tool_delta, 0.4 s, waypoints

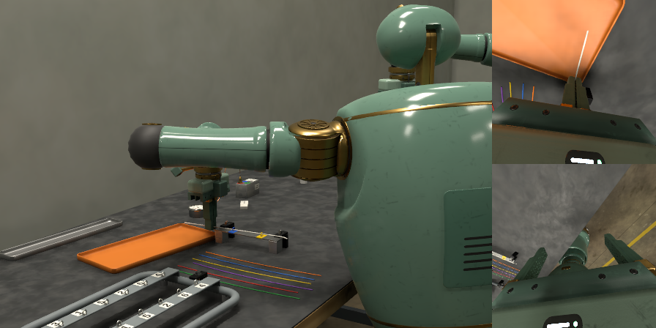R 393 235 1612, 0 100 0, 97 0 23, 110. L -99 452 1498, 0 100 1, 55 -1 84, 1. Base. Camera 491, 0 20 98, 100 2 0

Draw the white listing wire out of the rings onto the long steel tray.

R500500500 L557501499500500501499 B500500499
